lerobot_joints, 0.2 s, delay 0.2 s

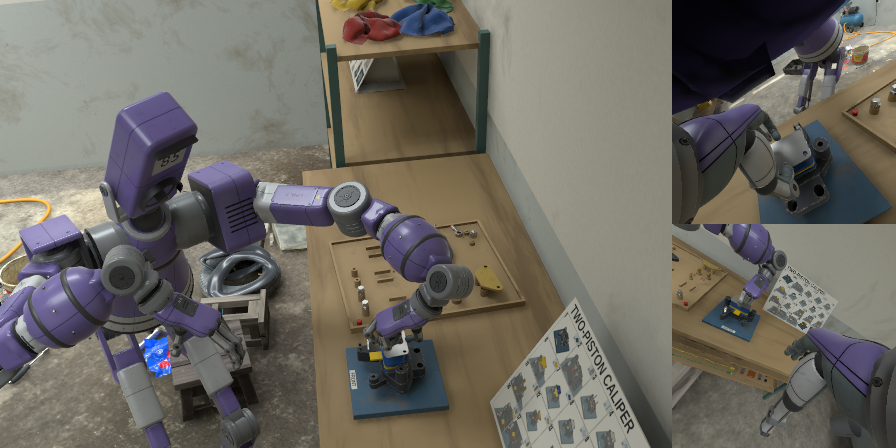R joints 130 42 -65 111 -88 81 -156, 481 -55 1089, 0 1 -100, 67 74 1, 96, tips 15 -12 123, 21 106 124, 4 106 125, -13 107 122. L joints -47 141 62 45 140 -107 -115, 528 324 923, -14 8 -99, 53 85 -1, 28, tips 17 -18 107, 16 -78 108, 7 -45 63, -10 -43 56. Torso joints 344. Base. Camera 1479 -371 2014, -71 43 -55, 56 83 -7
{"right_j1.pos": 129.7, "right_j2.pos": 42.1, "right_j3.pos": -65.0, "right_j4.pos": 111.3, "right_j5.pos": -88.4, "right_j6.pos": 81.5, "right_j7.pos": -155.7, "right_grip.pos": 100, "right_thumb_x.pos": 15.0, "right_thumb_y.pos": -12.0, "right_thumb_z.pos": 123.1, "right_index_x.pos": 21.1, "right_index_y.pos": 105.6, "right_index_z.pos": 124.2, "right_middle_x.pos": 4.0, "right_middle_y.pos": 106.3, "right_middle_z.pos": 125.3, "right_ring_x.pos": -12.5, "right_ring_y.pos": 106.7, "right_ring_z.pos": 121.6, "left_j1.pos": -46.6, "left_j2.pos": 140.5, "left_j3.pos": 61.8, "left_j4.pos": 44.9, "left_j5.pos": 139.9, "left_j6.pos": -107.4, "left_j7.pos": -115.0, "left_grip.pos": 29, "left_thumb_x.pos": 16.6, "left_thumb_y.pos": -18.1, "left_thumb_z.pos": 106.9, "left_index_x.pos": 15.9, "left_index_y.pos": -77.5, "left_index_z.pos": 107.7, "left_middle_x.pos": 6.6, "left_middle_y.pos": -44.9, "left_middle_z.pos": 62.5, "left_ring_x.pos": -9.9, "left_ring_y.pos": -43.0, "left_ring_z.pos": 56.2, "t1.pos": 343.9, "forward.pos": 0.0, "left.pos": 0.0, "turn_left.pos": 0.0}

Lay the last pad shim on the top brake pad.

{"right_j1.pos": 129.7, "right_j2.pos": 42.1, "right_j3.pos": -65.0, "right_j4.pos": 111.2, "right_j5.pos": -88.4, "right_j6.pos": 81.5, "right_j7.pos": -155.7, "right_grip.pos": 100, "right_thumb_x.pos": 14.9, "right_thumb_y.pos": -12.0, "right_thumb_z.pos": 123.1, "right_index_x.pos": 21.1, "right_index_y.pos": 105.6, "right_index_z.pos": 124.2, "right_middle_x.pos": 3.9, "right_middle_y.pos": 106.3, "right_middle_z.pos": 125.3, "right_ring_x.pos": -12.6, "right_ring_y.pos": 106.7, "right_ring_z.pos": 121.6, "left_j1.pos": -47.3, "left_j2.pos": 140.6, "left_j3.pos": 61.8, "left_j4.pos": 44.8, "left_j5.pos": 139.7, "left_j6.pos": -106.9, "left_j7.pos": -115.6, "left_grip.pos": 13, "left_thumb_x.pos": 16.4, "left_thumb_y.pos": -25.0, "left_thumb_z.pos": 104.8, "left_index_x.pos": 16.9, "left_index_y.pos": -69.5, "left_index_z.pos": 105.6, "left_middle_x.pos": 6.6, "left_middle_y.pos": -45.0, "left_middle_z.pos": 62.4, "left_ring_x.pos": -9.9, "left_ring_y.pos": -42.2, "left_ring_z.pos": 55.8, "t1.pos": 343.9, "forward.pos": 0.0, "left.pos": -0.1, "turn_left.pos": 0.0}
